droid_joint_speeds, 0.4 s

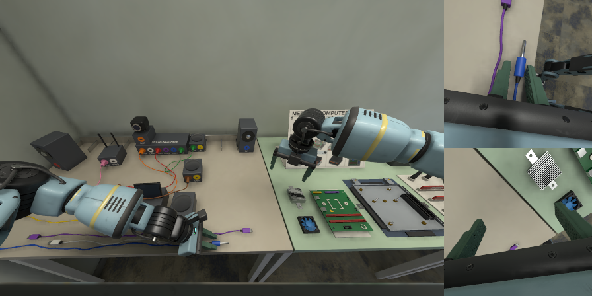R joints 101 46 -95 97 -90 85 81, 483 -248 163, 0 0 -100, -49 -87 0, 106. L joints 90 37 -124 121 -131 22 14, 295 31 16, 1 -65 -76, -100 -2 0, 23. Torso joints 506. Base. Head 0 40. Camera 113 0 591, 76 0 -64, 0 -100 0

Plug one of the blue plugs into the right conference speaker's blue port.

[0.00, 0.00, 0.00, 0.00, 0.00, 0.00, 0.00, 0.04, 0.05, -0.02, -0.06, 0.00, -0.09, -0.04, 0.10, 1.00, -0.001, 0.000, 0.000, 0.000, 0.00, 0.00]
